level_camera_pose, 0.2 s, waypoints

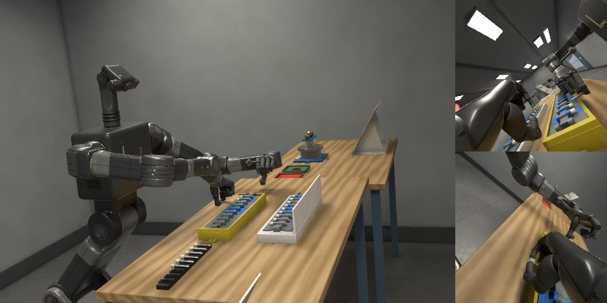R -81 547 1893, 4 99 11, 36 -12 92, 1, tips 18 34 106, 18 57 108, 7 43 68, -10 41 60, -21 40 55. L 76 477 1960, -22 57 -79, 16 82 55, 22, tips 17 -22 107, 17 -73 108, 7 -44 74, -10 -40 66, -21 -39 59. Base. Camera 580, -2 18 98, 99 11 0
R480637723504599511536488592001t500500500i500500500m500500500r500500500l500500500 L519619740478557421516582555022t500500500i500500500m500500500r500500500l500500500 B500500500

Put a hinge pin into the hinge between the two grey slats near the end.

R482637722504599511537488592000t500502499i500497498 Lm500501499l501500499
